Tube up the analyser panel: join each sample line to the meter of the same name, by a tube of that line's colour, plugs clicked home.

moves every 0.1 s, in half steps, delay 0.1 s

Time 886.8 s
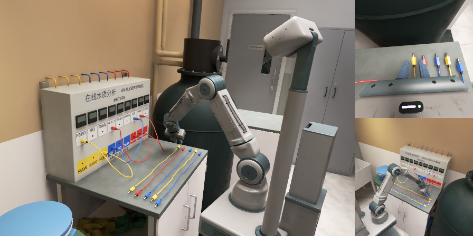C516 R507640604524577560593500463025e536538518

R503528511
R505524510
R505520510
R502512507
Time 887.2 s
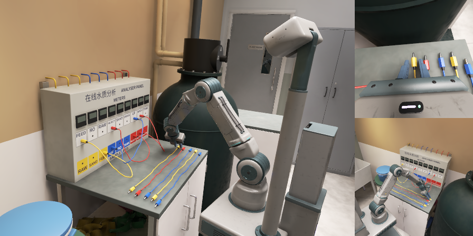C516 R508646606524577560592500462025e533541521

hold
R500500500
R501500499500500500475
hold
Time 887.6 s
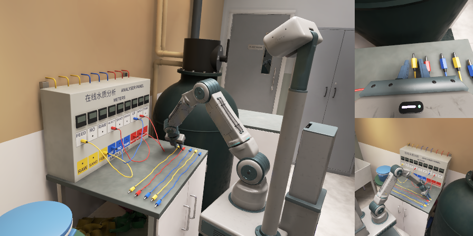C516 R508647607524577560592500462024e533541521

hold
hold
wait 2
R499478499
R494454497500496500500
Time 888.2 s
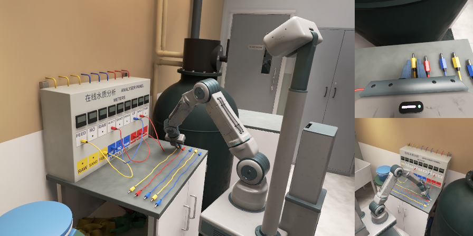C516 R508646607525576560592500462014e534541521

R479432484499486501500
R463424469496476502500
R449422458496468502500
R444426454494464500500
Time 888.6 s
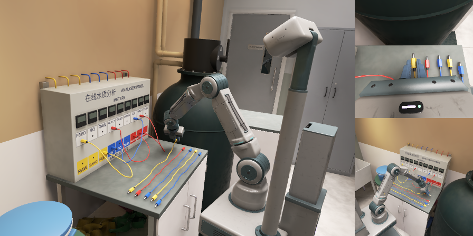C516 R501630601514578561597500477014e543532514

R441430452494464500500
R440432450494462500500
R440436447494462500500
R441440446496462502500
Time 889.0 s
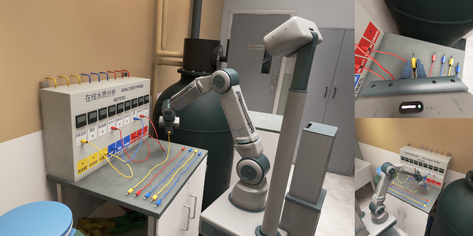C516 R489616590498580560600500504014e551526508

R441446443497462500500
R439452439497462500500
R438458435499462499500
R439464433500462500500
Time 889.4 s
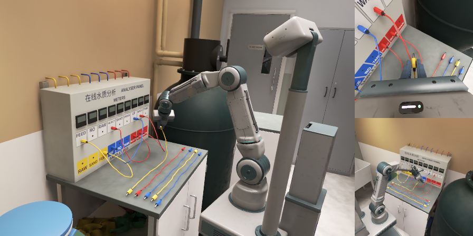C516 R476606578482581556595500531014e557523503

R439470428500460500500
R439474425501460501500
R440480421501462501500
R440486418501462501500
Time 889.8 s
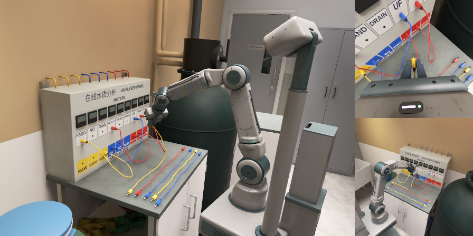C516 R465600564469580550585500553014e559522500

R438492416503462503500e504498496
R440494415502462504500
R441496413502462504500
R440496412503462503500
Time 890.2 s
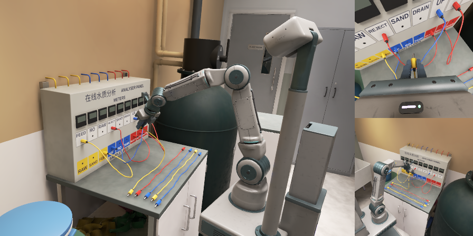C516 R451598544453579540564500577014e559521498

R438498414503462503500
R433500419502462504500
R421508444502468504500
R412514468500476503500
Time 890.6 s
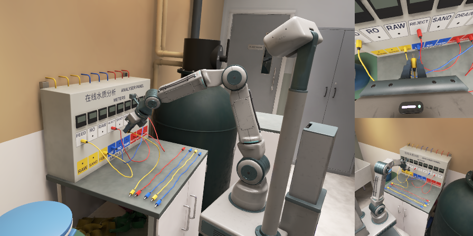C516 R437598527442577528543500590014e553524500

R423518495
R448514509500496503500
R474508511
R489504506
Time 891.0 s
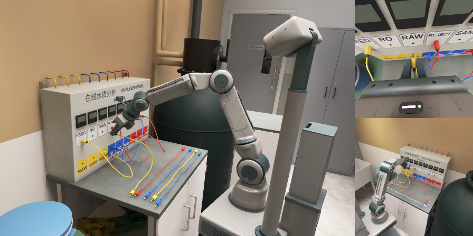C516 R425602527440576524537500593014e544529504

R497500503500500500500
R499500501
hold
hold
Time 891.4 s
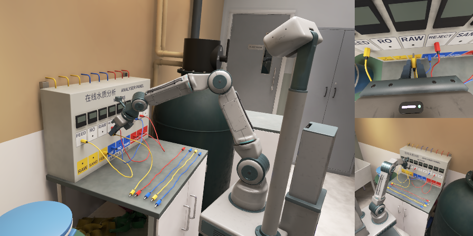C516 R424602528440576524537500593014e543529505

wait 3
R490498505
R481498509
R474500511
R475500510
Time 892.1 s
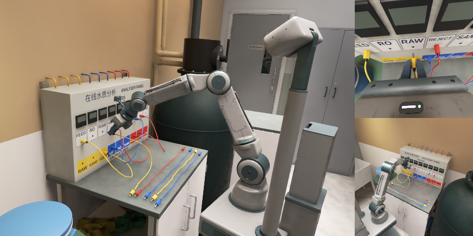C516 R422602529440576524537500593014e541531506

R478500509
R481500509
R478500509
R474500511501500501500
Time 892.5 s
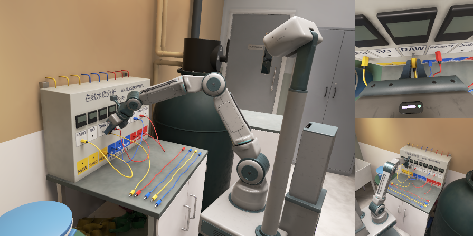C516 R417602531440577524537500593014e537533508

R467500516503498503500
R464502516503498506500
R461502519
R460502517503498508500
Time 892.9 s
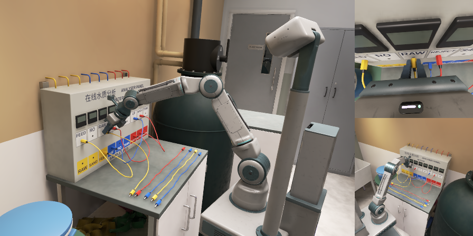C516 R415602532441577524537499593014e534536509

R465502517
hold
R479500511502500507500
R490500505500502506500
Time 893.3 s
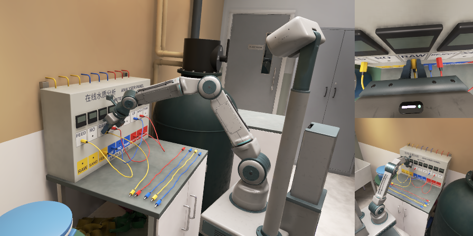C516 R414602532441577524537499593014e533536509

R500498500
R507498498500502503500
R507498498
R507498498
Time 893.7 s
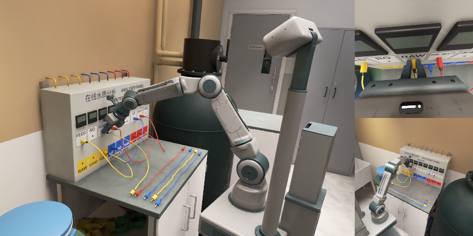C516 R414602532440577524537500593014e535535509

hold
hold
R507498498499500499511
hold
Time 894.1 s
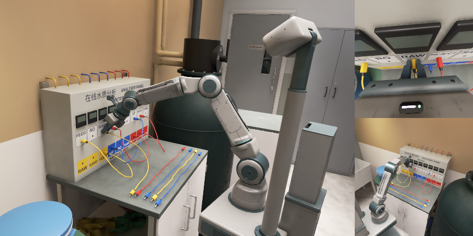C516 R414602532440576524538500593014e535535509

hold
hold
R506492497
R521474495
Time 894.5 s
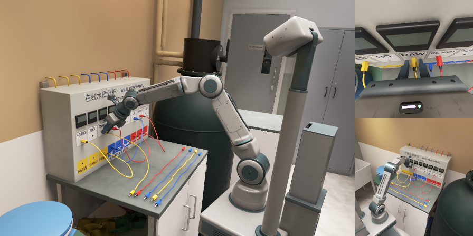C516 R415602532441577524537500593025e535535509

R542462484501494501500
R561460472500482500500
R569470463500472500500
R563484460500464500500e571474514
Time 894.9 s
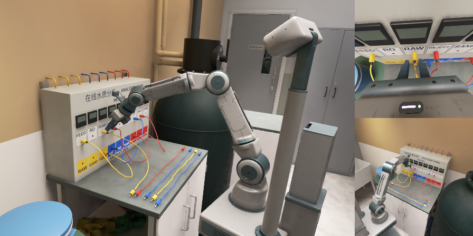C516 R424594527439577519530500596025e548527507

R552500458501462499500e558484523
R543508458500460497500e545492528
R538512456499460499500
R535514456499460499500
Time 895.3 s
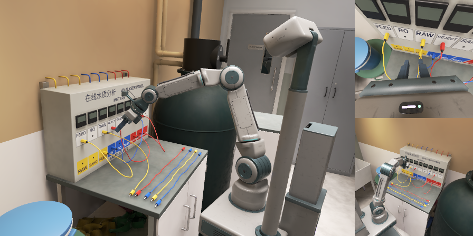C516 R435594519436577502503499600025e559525512

R532516456499460499500
R529518456499460499500
R529518456499460499500
R528518458500460500500
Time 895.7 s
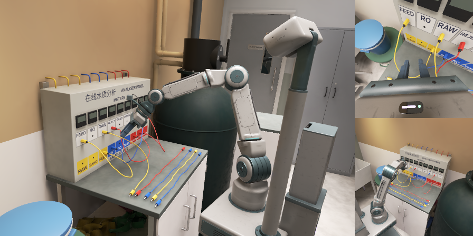C516 R442597510438577484475500597025e563527520

R526520456499460501500
R526522456497460500500
R528524458499460499500
R528526458500460500500
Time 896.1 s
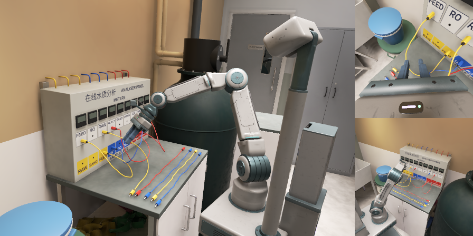C516 R448601501445577467448500586025e564532531

R525530458500460500500
R524534459499460499500
R524540459499460499500
R524546459500460500500
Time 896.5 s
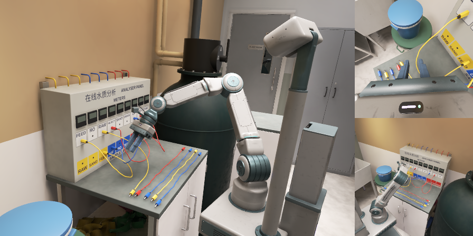C516 R452607493455577454428500570025e562538539

R522552461500460500500
R521562462499460499500
R517574467499462499500
R513586471500464500500
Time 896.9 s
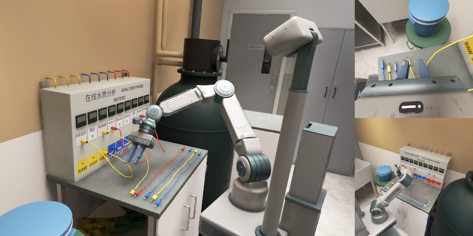C516 R458620484472576442410500543025e552551549

R507582477500470500500
R504566487500480500500
R501544493500490500500
R500522497500496500500
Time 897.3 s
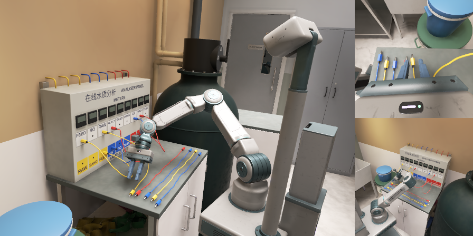C516 R459636480484576438403500526025e543561553

R500508500
R500502500
hold
hold
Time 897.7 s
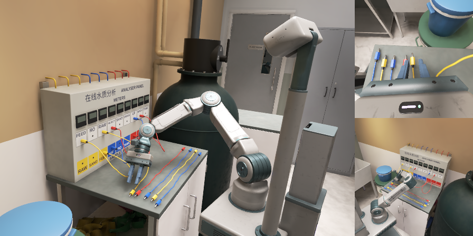C516 R459638480484576438403500525025e543562553

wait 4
R500514497
R498528493501500501500
R497532489
R497528489
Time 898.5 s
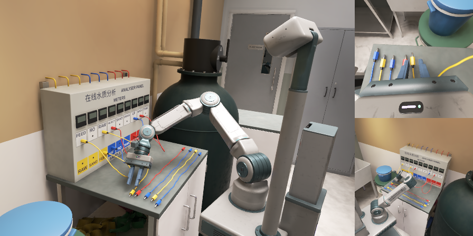C516 R458641479484577438403500525025e541563553

R497524492
R497518492
R498512493500500500475
R500504497
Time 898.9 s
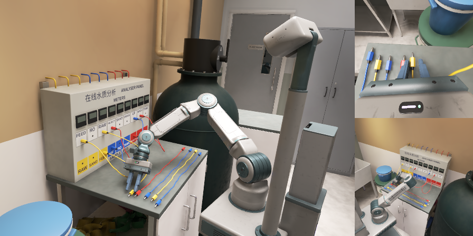C516 R458646477484577438403500525025e538565552

hold
hold
hold
hold
R499478501500502500500e507494501
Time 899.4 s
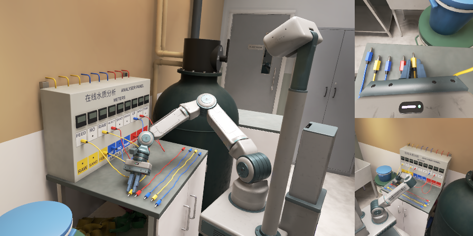C516 R458646477484577438403500525014e538565552

R496456502500504500500
R487434505503514500500
R478424507504526498500
R469424510504534498500
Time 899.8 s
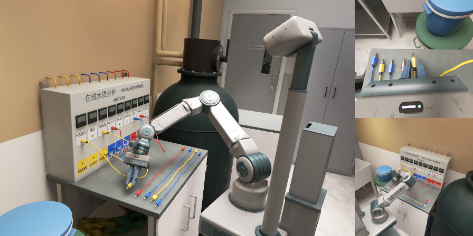C516 R455634477478578441406500534014e543557549

R468432511504538498500
R467438513504538498500
R466440510506538500500
R465444511504538501500
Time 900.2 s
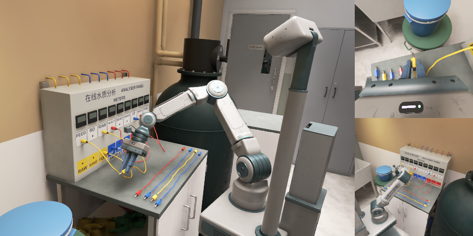C516 R448620480464580451419499558014e547543538

R466448510504538501500
R465452509506538503500
R466454507506538503500
R466456507506538503500
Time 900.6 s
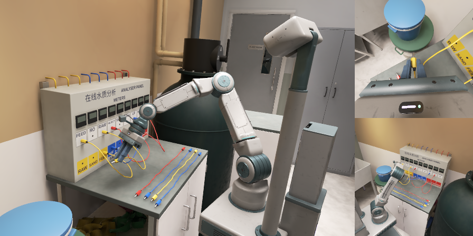C516 R441610481452581465438496578014e550533524

R466460507507538504500
R465464506509538505500
R466464504509538505500
R466468504509536505500
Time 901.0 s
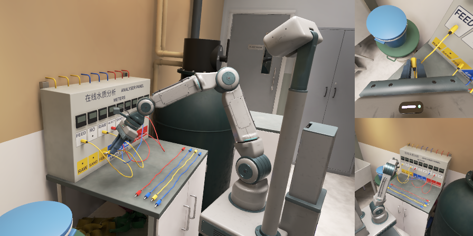C516 R434602482443580484461491592014e550526507

R468472503509536505500
R466476501510538507500
R466478499512538505500
R466482499513536507500
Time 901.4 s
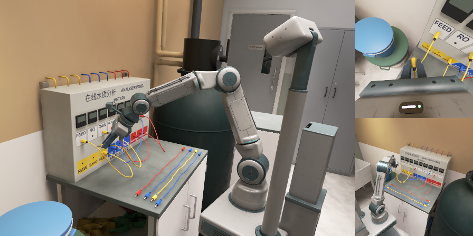C516 R428598482439579502484484597014e548525498

R466488499514536505500
R466496501514536505500
R465508506513536504500
R464532516513534504500
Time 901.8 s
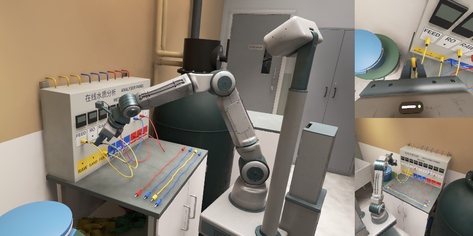C516 R420596482440575528512474596014e538529486

R464558524511532502500
R472582531507524501500
R479594538503518500500
R485596540500512500500
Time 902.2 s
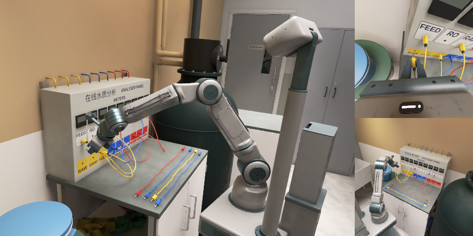C516 R414612488447573543530468590014e526537482

R486592536499510499500
R490574529499508499500
R494550522500506500500
R496528510
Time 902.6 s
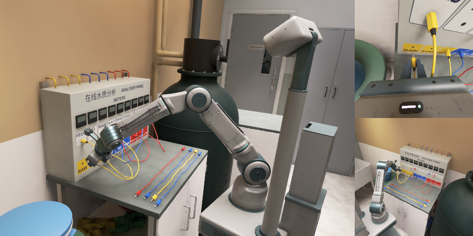C516 R411627495450573546535469588014e518544481

R499514504
R500504503
hold
hold
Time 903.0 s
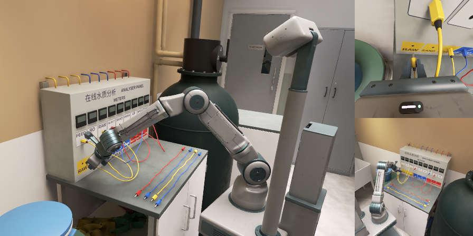C516 R411629495450573546536469588014e517545481

R500500500
hold
hold
hold
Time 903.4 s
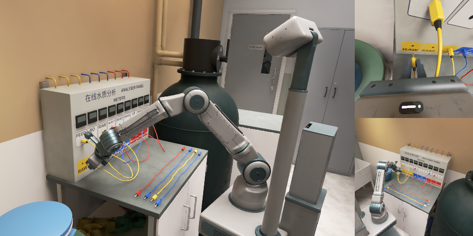C516 R411629495450573546536469588014e518545481

hold
R486500506500502500500
R472502513500504500500
R467502516
R471502514
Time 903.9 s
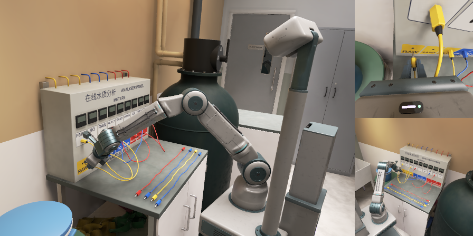C516 R407630497451573547537469587014e514548482

R474498514501500501500
R472500515501498501500
R467498521503496503500e484520515
R463498523504496504500e484522515
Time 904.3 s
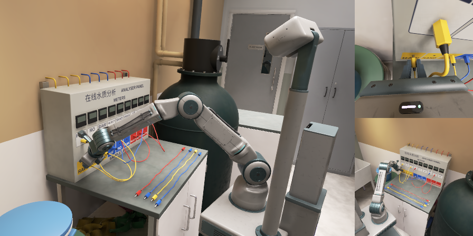C516 R403630499451573547537468587014e511551483

R459498527506496505500
R460498529
R464496527505496507500
R467498524
